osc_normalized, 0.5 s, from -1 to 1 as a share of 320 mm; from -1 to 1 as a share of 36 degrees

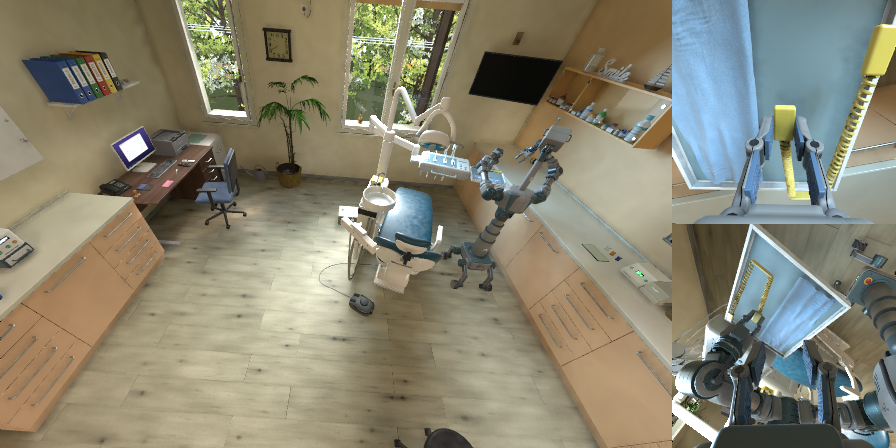R 443 -158 1347, 23 33 -92, -90 -28 -32, 45. L 570 -4 1143, 1 1 -100, 95 -30 0, 23. Base. Camera -1901 1666 2419, 74 -1 -68, 5 -100 6

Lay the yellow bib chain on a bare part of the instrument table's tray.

[0.000, 0.001, 0.000, 0.000, 0.000, 0.000, 0.07, 0.002, -0.002, -0.114, 0.000, 0.000, 0.000, 1.00, 0.000, 0.000, 0.000]
